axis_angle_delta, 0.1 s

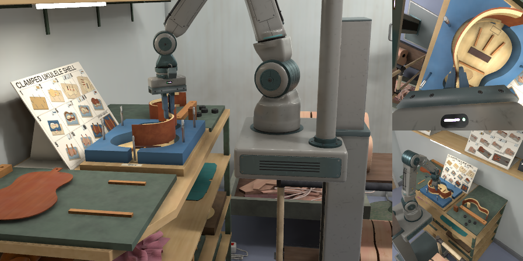R 395 50 1003, 0 0 -100, 85 52 0, 6. Base. Camera 33 1357 1346, 20 -94 -28, -98 -20 -4

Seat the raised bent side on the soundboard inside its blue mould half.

position: -0.1 -0.1 -0.7; rotation: -0.43 0.51 -0.74 0.6; gripper: 0.0
base: 0.0 0.0 0.0
